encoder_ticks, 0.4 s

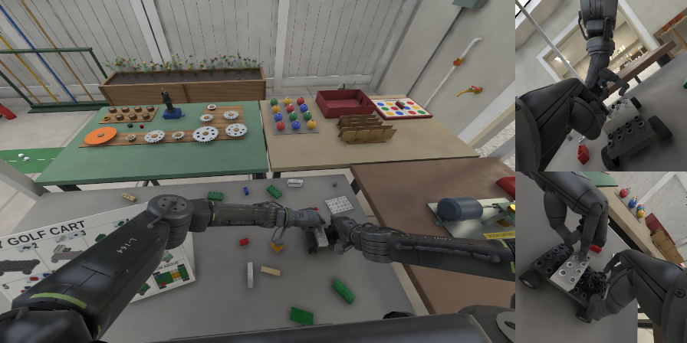R joints 48 78 -99 126 2 -49 91, 363 -295 809, 0 0 -100, 100 0 0, 28, tips 13 12 91, 13 67 91, 6 37 63, -8 33 55, -18 33 50. L joints 59 -1 -112 64 22 23 44, 379 -241 824, -9 -63 -77, 0 77 -63, 0, tips 18 -37 67, 15 -40 105, 5 -37 63, -8 -34 56, -19 -32 50. Torso joints 766. Base. Head -4 49. Camera 131 -8 1433, 65 -5 -75, -7 -100 0
2591,2932,917,3485,2073,1493,3078,28,13,12,91,13,67,91,6,37,63,-8,33,55,-18,33,50,2717,2036,769,2773,2295,2315,2545,0,18,-37,67,15,-40,105,5,-37,63,-8,-34,56,-19,-32,50,766,0,0,2048,2000,2604

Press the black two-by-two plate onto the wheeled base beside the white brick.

2589,2929,917,3482,2071,1494,3080,28,13,12,91,13,68,92,6,37,63,-8,33,55,-18,33,50,2697,2027,783,2744,2252,2325,2568,0,19,-38,68,15,-39,105,5,-36,63,-8,-34,56,-19,-32,50,765,0,0,2048,2000,2604
